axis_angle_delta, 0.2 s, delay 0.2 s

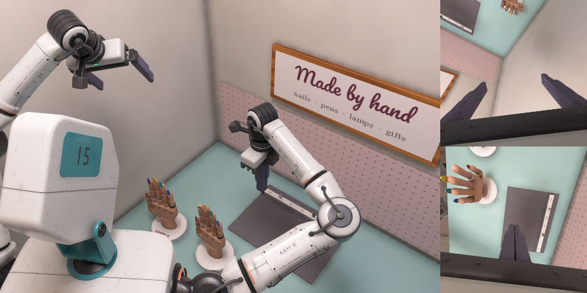R 426 -344 1062, 1 -1 -100, 81 -58 1, 1. L 496 15 1379, 56 -10 -82, -5 99 -15, 128. Base. Camera -338 -342 1930, 73 11 -68, 9 -99 -6

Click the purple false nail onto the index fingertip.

right position: -2.8 10.2 4.2; rotation: 0.30 0.71 -0.64 0.8; gripper: 0.0
left position: 0.0 0.0 0.0
base: 0.0 0.0 0.0
